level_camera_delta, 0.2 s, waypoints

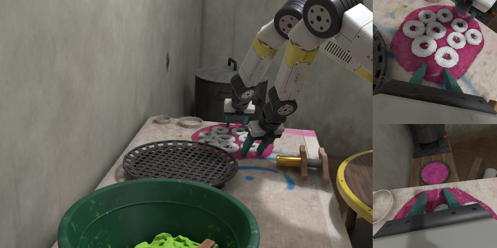R 219 582 1673, 3 75 66, 100 0 -4, 51. L 244 582 1395, -20 84 51, 93 0 36, 51. Camera 600, 1 33 94, 100 -4 0

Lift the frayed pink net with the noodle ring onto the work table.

R494503488500500500501 L494504489500500500501
